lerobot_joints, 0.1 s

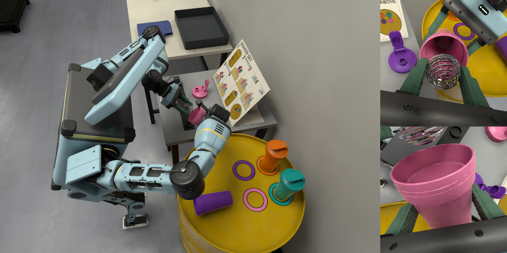R joints 137 29 -105 92 -48 60 -86, 508 -24 172, -11 54 -83, 69 65 33, 74. L joints 135 32 -86 137 -122 76 -99, 441 17 234, 68 -40 -61, -51 -86 0, 48. Torso joints 398. Base. Camera 289 -697 1078, 13 58 -80, 98 -21 1
{"right_j1.pos": 137.4, "right_j2.pos": 29.0, "right_j3.pos": -105.4, "right_j4.pos": 92.4, "right_j5.pos": -47.7, "right_j6.pos": 60.2, "right_j7.pos": -86.1, "right_grip.pos": 67, "left_j1.pos": 134.9, "left_j2.pos": 32.4, "left_j3.pos": -86.5, "left_j4.pos": 136.6, "left_j5.pos": -122.0, "left_j6.pos": 76.0, "left_j7.pos": -98.6, "left_grip.pos": 44, "t1.pos": 398.0, "forward.pos": 0.0, "left.pos": 0.0, "turn_left.pos": 0.0}

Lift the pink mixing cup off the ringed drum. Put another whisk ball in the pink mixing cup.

{"right_j1.pos": 137.5, "right_j2.pos": 29.0, "right_j3.pos": -105.4, "right_j4.pos": 92.5, "right_j5.pos": -47.7, "right_j6.pos": 60.2, "right_j7.pos": -86.0, "right_grip.pos": 58, "left_j1.pos": 132.6, "left_j2.pos": 30.8, "left_j3.pos": -88.4, "left_j4.pos": 133.8, "left_j5.pos": -125.5, "left_j6.pos": 74.7, "left_j7.pos": -99.3, "left_grip.pos": 35, "t1.pos": 398.0, "forward.pos": -0.1, "left.pos": 0.0, "turn_left.pos": 0.0}
